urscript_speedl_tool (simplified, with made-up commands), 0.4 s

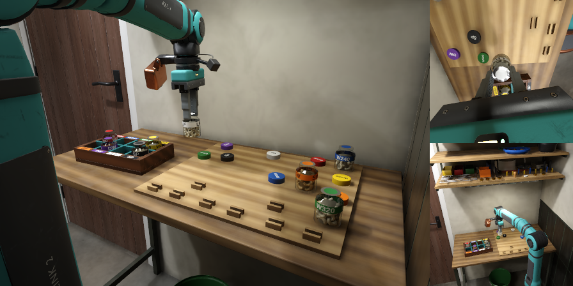R -72 164 766, 1 100 -1, -37 0 -93, 35. Camera 331, -1 31 95, 100 2 0

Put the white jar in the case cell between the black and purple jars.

speedl(in_tool([-0.236, 0.043, -0.001, 0.00, 0.00, 0.00]), a=5)
rq_move(198)
